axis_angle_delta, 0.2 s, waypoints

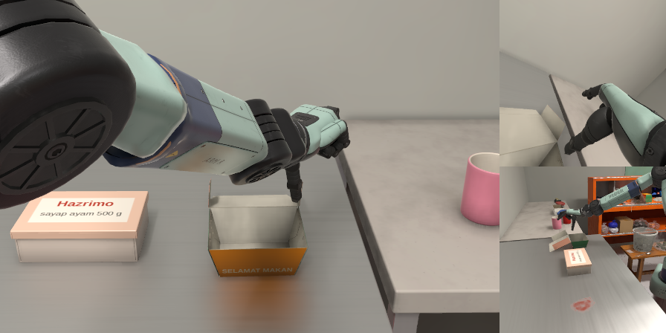R 42 -692 125, 14 -52 -84, 18 -82 54, 96, tips 16 -13 123, 24 105 125, 6 107 125, -10 40 70, -21 39 64. Camera -427 -75 497, 62 -64 -44, -72 -70 0

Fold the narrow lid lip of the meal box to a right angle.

position: 0.3 0.2 0.0; rotation: 0.44 -0.41 -0.80 1.2; gripper: 8.8; thumb: -0.1 1.0 0.2; index: 0.0 -0.8 0.1; middle: 0.0 -0.9 0.0; ring: 0.0 0.0 -0.4; little: 0.0 0.0 -0.3
